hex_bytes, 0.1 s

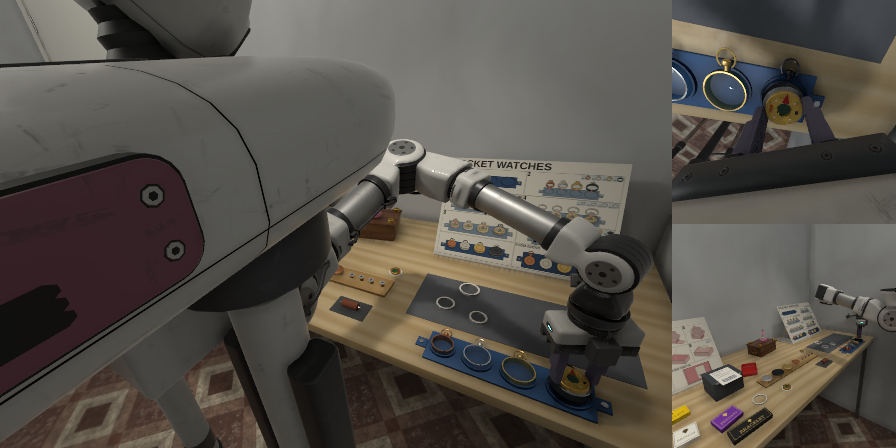R 343 498 345, 0 100 0, 99 0 -14, 44. Base. Camera 548, -5 45 89, 99 11 0

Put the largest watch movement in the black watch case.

80480582F800800800A1C800800800
